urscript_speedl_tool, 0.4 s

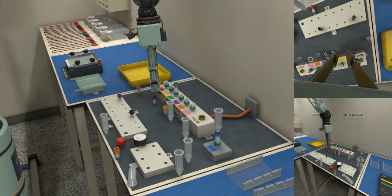R -4 511 1180, 4 100 -9, 4 9 100, 30. Base. Camera 600, -3 44 90, 100 7 0

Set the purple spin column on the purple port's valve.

speedl(in_tool([0.017, 0.005, 0.033, -0.17, 0.08, 0.26]), a=5)
rq_move(211)
set_base([0.000, 0.000, 0.000])
